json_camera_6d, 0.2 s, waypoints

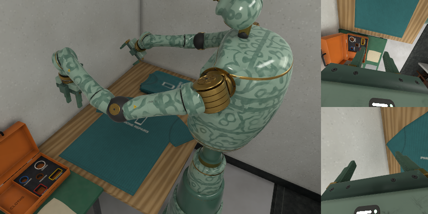R -192 -310 1545, -59 24 77, 60 76 23, 110. L -367 -20 1092, -6 75 66, 87 36 -33, 50. Base. Camera 1203, 6 -75 -66
{"right": {"position": [-0.192, -0.310, 1.545], "rotation": [0.531, -0.604, 0.594, 0.605, 0.761, 0.234], "gripper": 0.110}, "left": {"position": [-0.367, -0.020, 1.092], "rotation": [0.482, -0.559, 0.675, 0.874, 0.360, -0.326], "gripper": 0.050}, "base": [0.000, 0.000, 0.000]}

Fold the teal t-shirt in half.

{"right": {"position": [-0.159, -0.321, 1.554], "rotation": [0.616, -0.554, 0.560, 0.668, 0.744, 0.002], "gripper": 0.110}, "left": {"position": [-0.367, -0.020, 1.092], "rotation": [0.482, -0.559, 0.675, 0.874, 0.360, -0.326], "gripper": 0.050}, "base": [0.000, 0.000, 0.001]}
